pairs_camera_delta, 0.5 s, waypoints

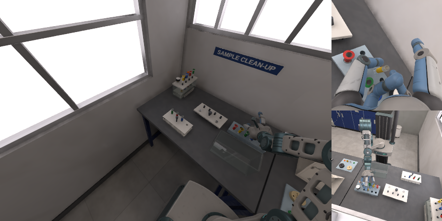R 582 107 736, 37 -19 91, 89 34 -30, 30, tips 0 -24 157, 94 0 158, 0 24 157, 24 0 98. Base. Camera 734, 0 -65 -76

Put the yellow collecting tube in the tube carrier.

position x=+0 y=+6 z=+7 rotation rx=+0.1 ry=+0.0 rz=+0.0 grip=+1 thumb thumb_x=+0 thumb_y=+0 thumb_z=+0 index index_x=-1 index_y=+0 index_z=-1 middle middle_x=+0 middle_y=+1 middle_z=+0 ring ring_x=+0 ring_y=+0 ring_z=+0 | base forward=+0 left=+0 turn_left=+0.0
